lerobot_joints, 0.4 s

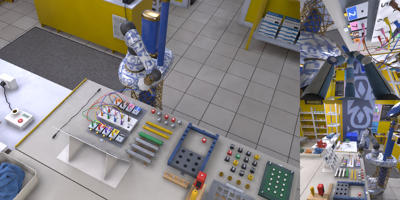R joints -9 31 48 110 -34 85 117, 327 175 1026, -9 -54 -84, 74 -59 31, 0, tips 0 -6 148, 6 3 149, -6 4 149. Torso joints 573. Base. Camera 1517 871 2382, -62 -31 -72, -49 87 4
{"j1.pos": -9.1, "j2.pos": 30.5, "j3.pos": 48.0, "j4.pos": 110.4, "j5.pos": -33.9, "j6.pos": 84.7, "j7.pos": 116.7, "grip.pos": 0, "thumb_x.pos": 0.0, "thumb_y.pos": -5.5, "thumb_z.pos": 148.5, "index_x.pos": 6.0, "index_y.pos": 3.3, "index_z.pos": 149.4, "middle_x.pos": -5.9, "middle_y.pos": 3.7, "middle_z.pos": 149.1, "t1.pos": 573.5, "forward.pos": 0.0, "left.pos": 0.0, "turn_left.pos": 0.0}

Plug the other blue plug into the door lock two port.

{"j1.pos": -23.8, "j2.pos": 36.5, "j3.pos": 37.7, "j4.pos": 107.8, "j5.pos": -44.3, "j6.pos": 80.3, "j7.pos": 147.1, "grip.pos": 9, "thumb_x.pos": 0.0, "thumb_y.pos": 10.4, "thumb_z.pos": 139.5, "index_x.pos": -13.9, "index_y.pos": -8.4, "index_z.pos": 135.5, "middle_x.pos": 13.7, "middle_y.pos": -8.3, "middle_z.pos": 136.1, "t1.pos": 573.5, "forward.pos": 0.0, "left.pos": 0.0, "turn_left.pos": 0.0}
